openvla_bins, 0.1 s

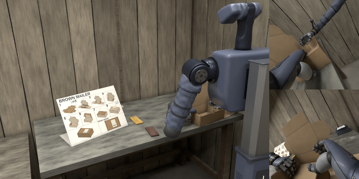R 576 113 1693, -92 34 -18, -35 -58 74, 48, tips 15 16 124, 21 78 125, 4 79 125, -13 79 122, -25 82 109. L 410 218 1608, 36 82 45, -80 52 -31, 12, tips 17 -33 124, 21 -60 125, 4 -60 124, -12 -59 122, -27 -72 109. Base. Camera 1522, -4 -95 -30

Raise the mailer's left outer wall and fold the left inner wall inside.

128 128 128 128 128 128 137 128 128 128 128 128 128 128 128 128 128 128 128 128 128 128 128 128 128 127 128 129 0 128 130 129 128 128 128 128 128 128 128 127 129 128 128 128 128 128 128
